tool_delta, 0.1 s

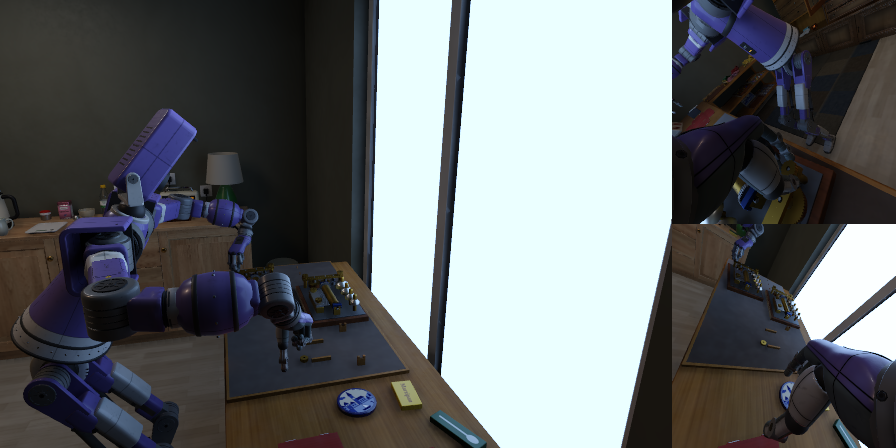R -98 543 844, 0 100 0, 30 0 95, 47, tips 15 4 124, 15 89 126, 7 43 74, -10 40 66. L -417 653 1662, 1 100 0, 28 0 96, 17, tips 20 -28 125, 27 -62 127, 5 -56 124, -10 -42 56. Base. Camera 748, 0 27 96, 100 0 0

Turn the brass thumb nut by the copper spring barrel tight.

R500500500500500500499t500501500i500500500m500500500r500500500 L501500500500500498502t503501499i501500499m500497500r500500500 B500500500
